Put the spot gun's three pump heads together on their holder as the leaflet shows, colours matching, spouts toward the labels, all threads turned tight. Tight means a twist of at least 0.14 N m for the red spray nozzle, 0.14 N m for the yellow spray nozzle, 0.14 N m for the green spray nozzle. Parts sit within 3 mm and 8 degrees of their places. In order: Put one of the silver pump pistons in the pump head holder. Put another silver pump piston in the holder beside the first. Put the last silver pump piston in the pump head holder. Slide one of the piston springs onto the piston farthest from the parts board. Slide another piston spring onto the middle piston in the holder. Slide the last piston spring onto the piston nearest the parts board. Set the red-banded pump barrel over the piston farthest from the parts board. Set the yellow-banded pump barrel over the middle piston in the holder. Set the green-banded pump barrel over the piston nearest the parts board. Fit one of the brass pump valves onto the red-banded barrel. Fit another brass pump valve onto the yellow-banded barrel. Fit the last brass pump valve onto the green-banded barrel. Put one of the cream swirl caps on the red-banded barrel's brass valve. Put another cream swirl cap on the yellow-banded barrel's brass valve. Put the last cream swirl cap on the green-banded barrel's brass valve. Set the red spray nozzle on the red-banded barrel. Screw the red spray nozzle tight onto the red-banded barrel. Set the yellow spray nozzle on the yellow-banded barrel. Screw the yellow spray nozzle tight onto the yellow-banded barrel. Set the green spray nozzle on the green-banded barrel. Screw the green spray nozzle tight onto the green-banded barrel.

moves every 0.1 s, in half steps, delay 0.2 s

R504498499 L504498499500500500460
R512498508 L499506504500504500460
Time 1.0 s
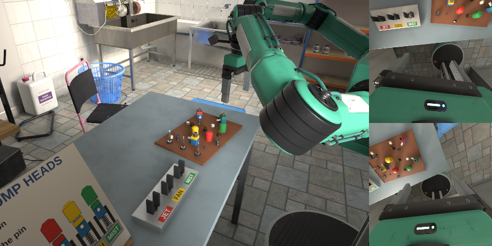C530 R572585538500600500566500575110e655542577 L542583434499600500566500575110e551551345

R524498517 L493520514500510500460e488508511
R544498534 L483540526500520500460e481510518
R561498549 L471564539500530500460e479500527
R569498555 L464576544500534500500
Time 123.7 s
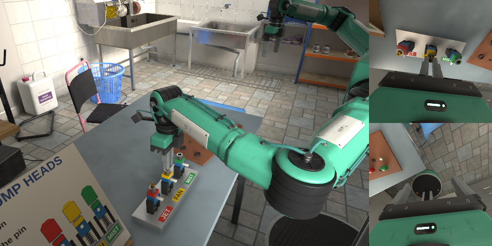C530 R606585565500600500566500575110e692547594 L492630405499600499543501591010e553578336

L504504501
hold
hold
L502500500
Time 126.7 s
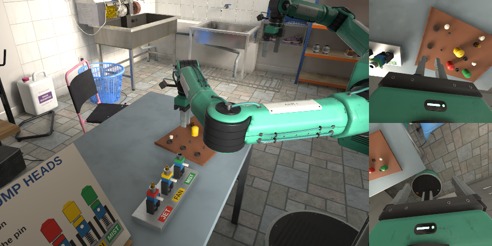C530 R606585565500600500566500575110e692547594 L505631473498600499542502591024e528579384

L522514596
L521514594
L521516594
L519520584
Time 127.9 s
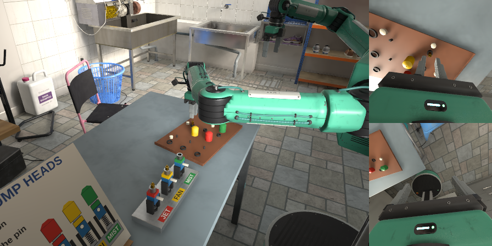C530 R606585565500600500566500575110e692548594 L513647516498600499543502590024e527586425

L502498498
L502498498
L502508498
L502518498
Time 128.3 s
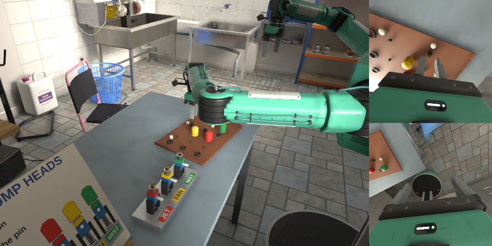C530 R606585565500600500566500575110e692548594 L513647516498600499543502590024e527586425

L502526498
L502530498
L502524498
L502512500
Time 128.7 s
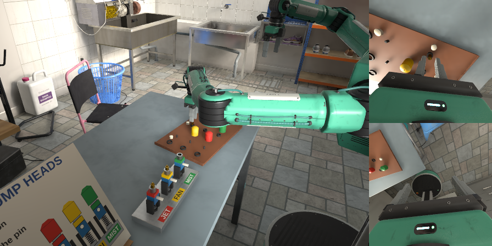C530 R606585565500600500566500575110e692548594 L513652516498600499543502590024e528588425

L502504500
hold
hold
L502496500500500500484
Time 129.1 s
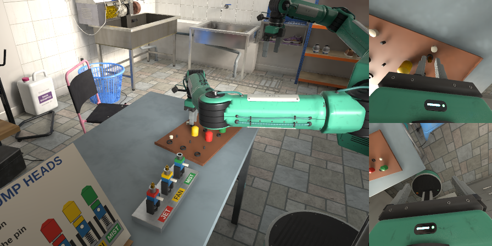C530 R606585565500600500566500575110e692548594 L513655516498600499543502590024e528590426

hold
L502498498
hold
hold
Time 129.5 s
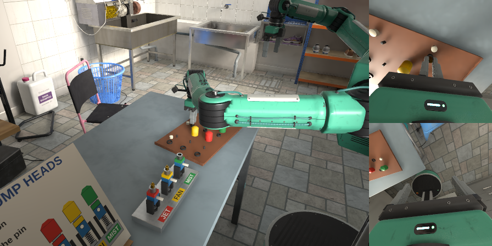C530 R606585565500600500566500575110e692548594 L513655516498600499543502590010e528590426

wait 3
L500498498
hold
hold
L502498498
hold
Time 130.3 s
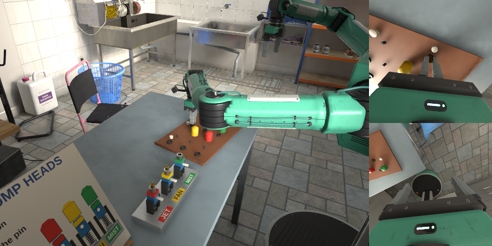C530 R606585565500600500566500575110e692548594 L513655516498600499543502590010e528590425

L502496498
L502482498
L499466494
L496452472e494476481
L495444446e490470453
L490450424e490474433
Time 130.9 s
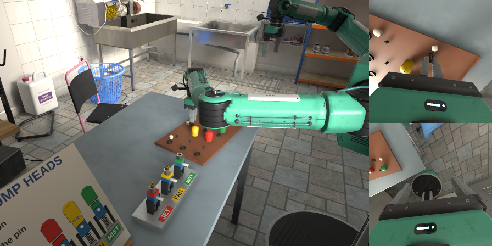C530 R606585565500600500566500575110e692548594 L513651515498600499543502590010e527589425

L489464408
L488470402
L488470404
L488470404
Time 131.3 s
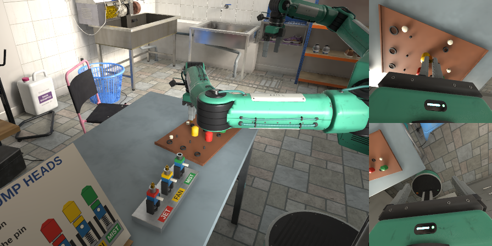C530 R606585565500600500566500575110e692547594 L511641500498600499543501590010e525583409

L486470405
L486470405
L488470404e518486421
L488470404e522484420
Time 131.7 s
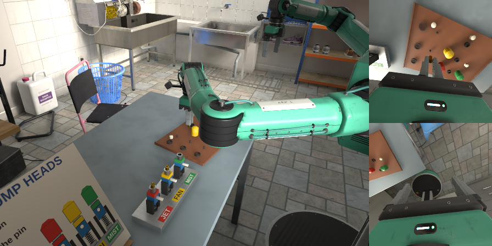C530 R606585565500600500566500575110e692547594 L507634476498600500543501590010e528581383

L489470406e525488425
L488470404
L489468406
L488470404
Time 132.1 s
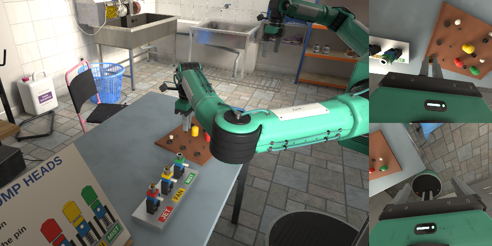C530 R606585565500600500566500575110e692548594 L505629457498600499543501590010e532578369

L489470406
L490478414
L491488426
L494508450
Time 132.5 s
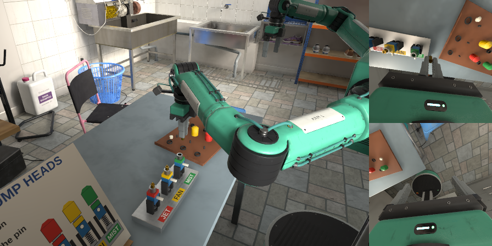C530 R606585565500600500566500575110e692547594 L502623436498600499542501591010e541577353

L499526476
L502528491
L502518498500500500500
L502508500
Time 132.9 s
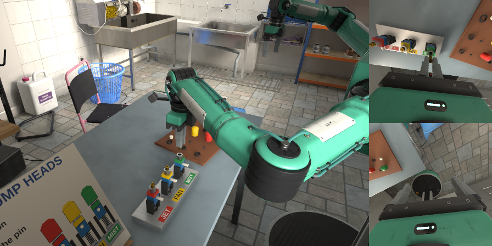C530 R606585565500600500566500575110e692547594 L501624424499600499543501590010e546578345

hold
hold
hold
hold
hold
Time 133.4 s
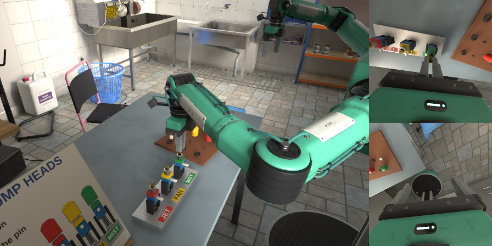C530 R606585565500600500566500575110e692547594 L500627424499600499543501590010e546578344

L504496501
L505496503
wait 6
L500504500
L500510500
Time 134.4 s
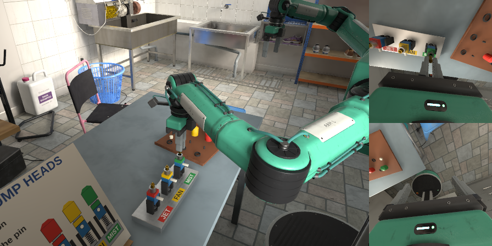C530 R606585565500600500566500575110e692547594 L501627424499600499543501590010e546578345

L502512502
L502512502
L504512499
L504512499
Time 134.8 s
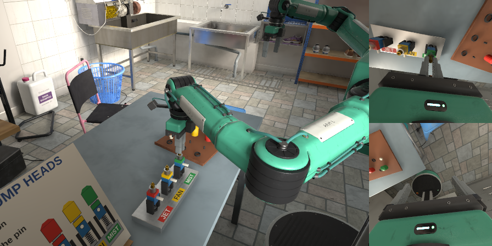C530 R606585565500600500566500575110e692547594 L500630425499600499543501590010e546578345

L502508500
L502502500
hold
hold
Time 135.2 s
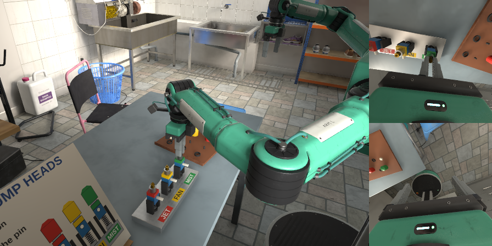C530 R606585565500600500566500575110e692547594 L500632424499600499543501590010e546579345

L502498502500500500511
hold
hold
hold
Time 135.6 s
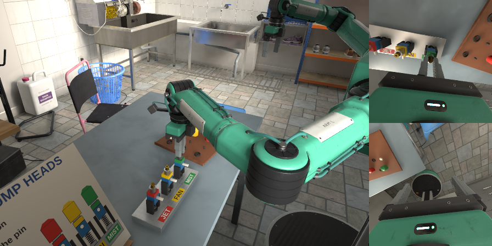C530 R606585565500600500566500575110e692547594 L500633425499600499543501590021e546579345

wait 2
L502480500
L503460504
L504440520
L506432540
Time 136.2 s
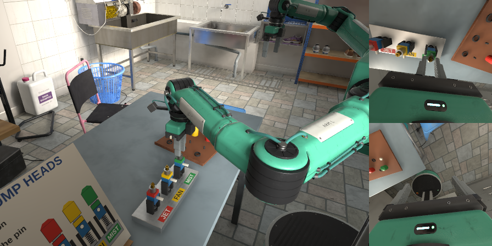C530 R606585565500600500566500575110e692547594 L500630425499600499543501590021e546579345

Re498502500 L508458568e462486555
L511496592500500500507
L511518602
L511528602
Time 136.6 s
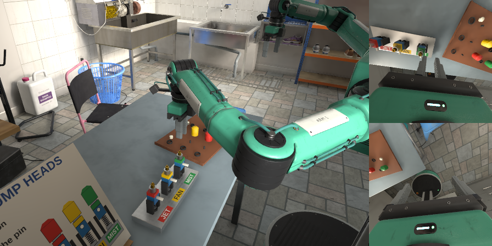C530 R606585565500600500566500575110e692547594 L501620436499600499543501590025e541577352

L511526602
L513526602
L513526602e468504592
L510526600
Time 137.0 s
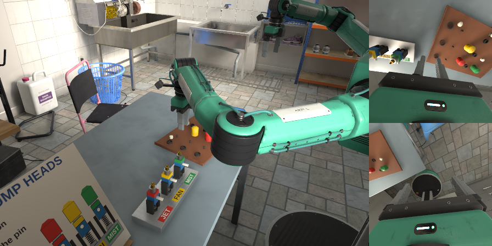C530 R606585565500600500566499575110e692547594 L503627462499600499543501590028e530578374

L510526600
L510526600
L511526602
L511526602
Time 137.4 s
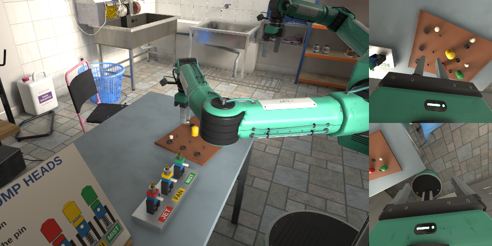C530 R606585565500600500566500575110e692547594 L504633482499600499543501590028e527579390

L510526600e501506602
L510528598
L509528594
L508532580
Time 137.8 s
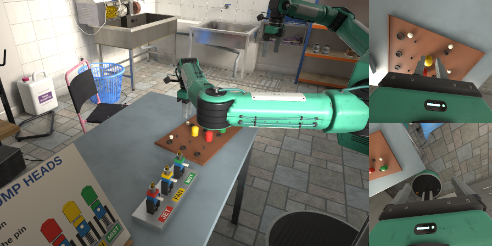C530 R606585565500600500566500575110e692547594 L506639505499600499543501590028e525582412

L507538552
L503540524
L501532506
L500520500
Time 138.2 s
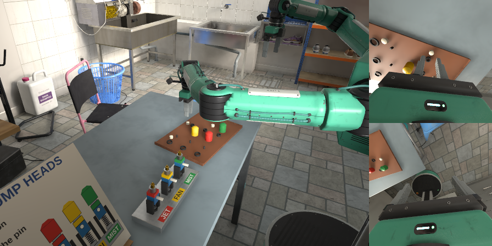C530 R606585566500600500566500575110e692547594 L507647520499600499543501590028e528586429

L500508498
L502502498
hold
hold
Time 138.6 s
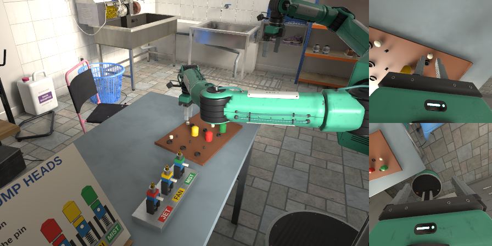C530 R606585565500600500566500575110e692547594 L507651520499600499543501590028e529589431

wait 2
L501498496
hold
L499498496
hold
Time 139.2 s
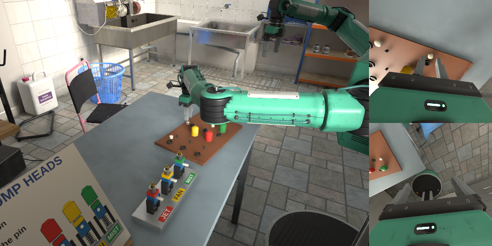C530 R606585565500600500566500575110e692548594 L507652520499600499543501590028e529589430

hold
L502498500
L502502500
L502512500
L502520500
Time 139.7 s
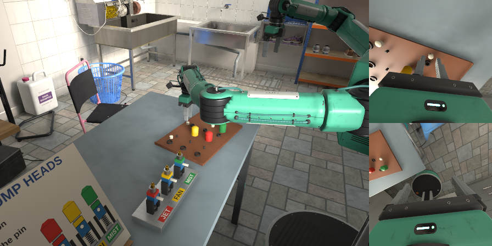C530 R606585565500600500566500575110e692548594 L507652520499600499543501590028e529589430

L504524499
L502522500
L502516500
L502508500
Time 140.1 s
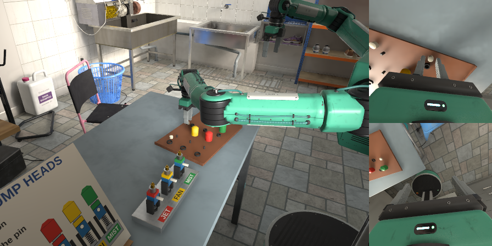C530 R606585565500600500566500575110e692548594 L507657520499600499543501590028e529591431

hold
hold
L502498498500500500484
hold
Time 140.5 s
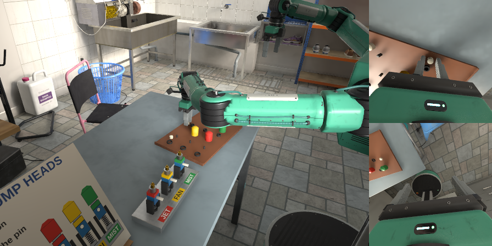C530 R606585565500600500566500575110e692548594 L507659520499600499543501590028e529592431

hold
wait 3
L502480498e499488506
L500464490e496478499
L494454460
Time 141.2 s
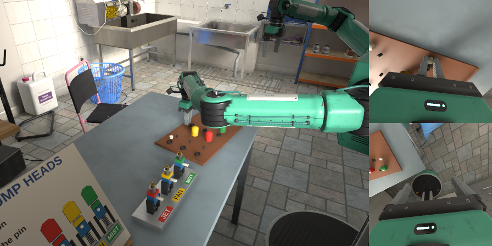C530 R606585565500600500566500575110e692548594 L507659520499600499543501590015e529592431

L487454429
L483460410
L481468400
L481474398e494486413
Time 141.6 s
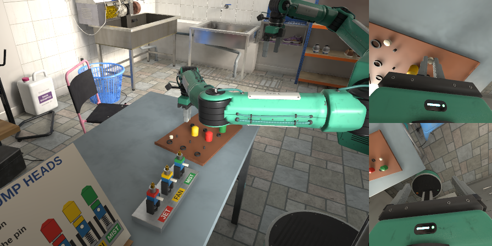C530 R606585566500600500566500575110e692547594 L506650512498600500543501590015e527587422

L481474398e500486410
L481472400e505488413
L483474399e509486414
L483474399
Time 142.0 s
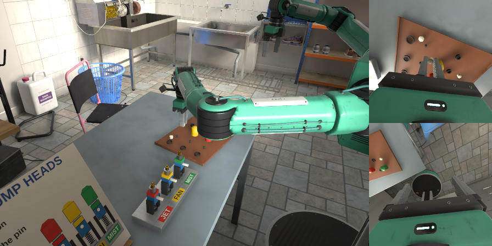C530 R606585565500600500566500575110e692547594 L501644490498600500543501590015e526584400

L481474398
L481472400
L483472399
L481472400
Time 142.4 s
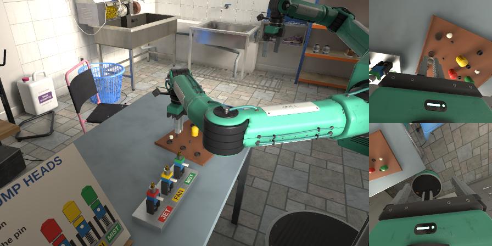C530 R606585565500600500566500575110e692548594 L497638464499600500543501590015e530581376

L481472400e530486428
L481474400
L484474401
L484474401
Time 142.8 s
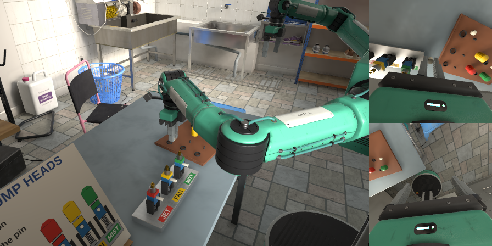C530 R606585565500600500566500575110e692548594 L493633445499600500543501590015e535579362

L481472400
L481472400
L481472400500500502500
L482472402
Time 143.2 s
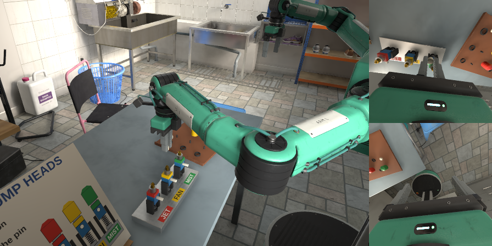C530 R606585565500600500566500575110e692548594 L489627422499600499543501590015e544578348

L482472402
L485478407
L487486419
L490508443
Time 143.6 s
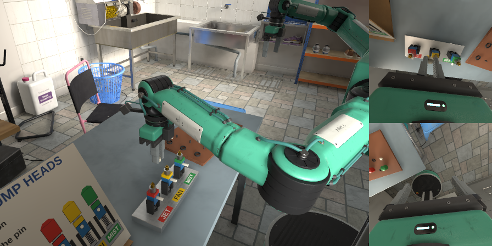C530 R606585565500600500566500575110e692548594 L484622400499600500543501590015e552578338

L496528470
L500530488
L502520498
hold
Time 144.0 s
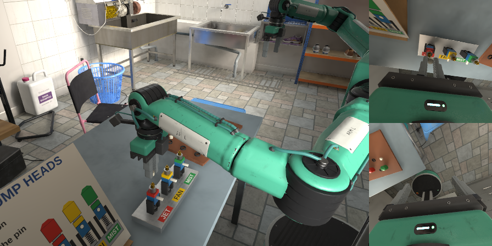C530 R606585565500600500566500575110e692548594 L482623386499600499543501590015e557578333

L504500499
hold
hold
hold
